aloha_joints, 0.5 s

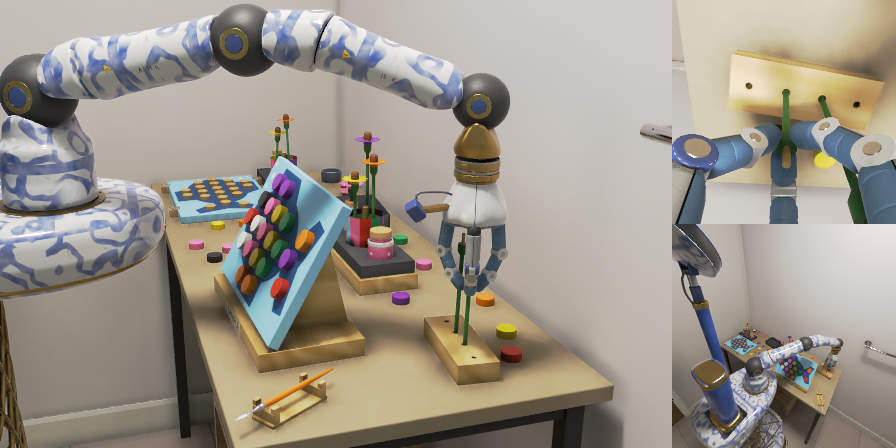R joints 31 70 1 39 -1 71 -95, 614 -328 125, 0 1 -100, 43 90 1, 8, tips 0 -11 146, 11 7 146, -10 6 146. Torso joints 570. Base. Camera 146 -1253 535, 27 91 -30, 96 -29 -1
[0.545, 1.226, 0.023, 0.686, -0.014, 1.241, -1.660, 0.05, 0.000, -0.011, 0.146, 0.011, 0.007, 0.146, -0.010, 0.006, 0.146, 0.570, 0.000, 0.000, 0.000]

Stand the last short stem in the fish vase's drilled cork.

[0.545, 1.211, 0.024, 0.679, -0.015, 1.262, -1.660, 0.00, 0.000, 0.006, 0.136, -0.010, -0.006, 0.131, 0.010, -0.006, 0.131, 0.570, 0.000, 0.000, 0.000]
